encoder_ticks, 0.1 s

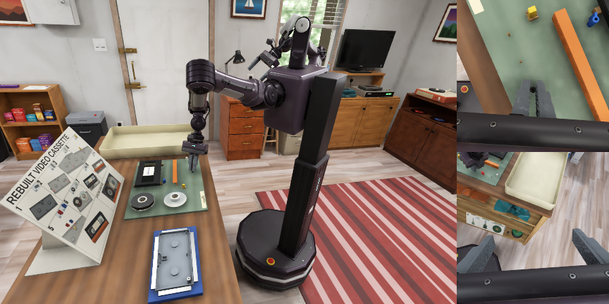R joints 130 68 -65 146 -65 33 -62, 324 -47 387, 40 59 -71, 92 -28 29, 110. L joints -22 116 -6 130 -74 -9 70, 274 465 35, -17 36 -92, 91 42 0, 8. Torso joints 728. Base. Camera -420 1036 642, 56 -66 -50, -75 -66 4
3524,2819,1314,3711,1311,2419,1340,110,1794,3365,1975,3524,1209,1947,2849,8,728,0,0,2048

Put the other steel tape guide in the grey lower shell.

3524,2820,1314,3715,1312,2418,1340,110,1809,3375,1965,3529,1213,1958,2849,0,729,0,0,2048
